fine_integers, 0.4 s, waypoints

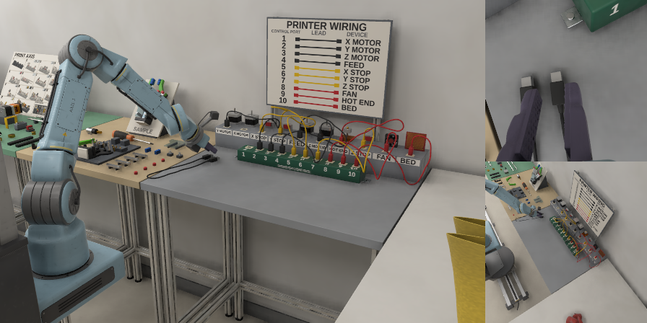R 626 -101 898, 70 -22 -68, -29 -96 1, 24. Base. Camera -639 -989 1419, 80 49 -34, 52 -86 -1
62596,-10067,89794,27362,-4007,12014,2370,0,0,0

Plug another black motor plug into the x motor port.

63110,-9974,86675,27349,-3993,12025,1869,-2,7,2
